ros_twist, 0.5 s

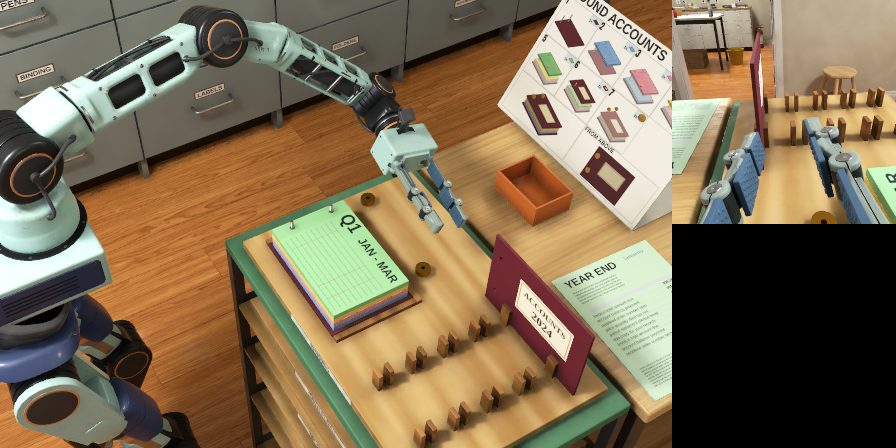R 640 -251 139, -8 -97 -22, -97 3 23, 40. Base. Camera -63 -1075 1285, 34 58 -74, 86 -51 0

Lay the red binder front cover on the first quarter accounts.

twist: {linear: {x: 0.045, y: -0.065, z: -0.025}, angular: {x: -0.05, y: -0.39, z: 0.01}}
gripper: {position: 0.040}
cmd_vel: {linear: {x: 0.000, y: 0.000}, angular: {z: 0.000}}
